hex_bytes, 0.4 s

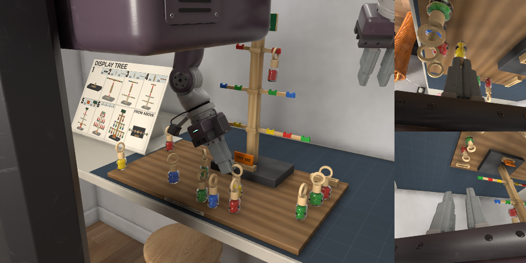R 302 105 593, 6 86 50, -99 -2 16, 21. L 65 336 728, 42 87 -28, 56 0 83, 4. Base. Camera 432, 0 32 95, 100 1 0

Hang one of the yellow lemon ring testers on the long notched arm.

800800800800800800C5E57886983E5A07F73FDFFF800800800
